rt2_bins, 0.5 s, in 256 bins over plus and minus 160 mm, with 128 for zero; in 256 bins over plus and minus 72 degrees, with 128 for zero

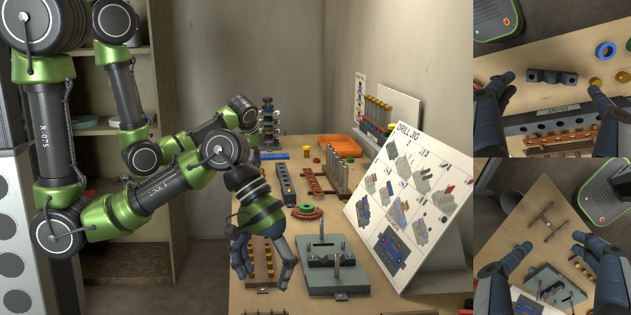R 424 -299 101, 0 0 -100, -77 64 0, 62, tips 0 -40 146, 12 39 147, -12 39 147. L 450 425 58, 1 0 -100, 35 94 0, 114, tips 0 66 146, 12 -65 147, -12 -65 147. Base. Camera 372 -987 531, 2 96 -29, 100 -3 -4

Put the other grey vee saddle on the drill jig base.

0 128 128 128 128 128 128 129 128 128 128 128 128 128 128 128 128 129 127 99 128 128 128 24 128 128 128 128 128 128 128 128 128 128 128 128
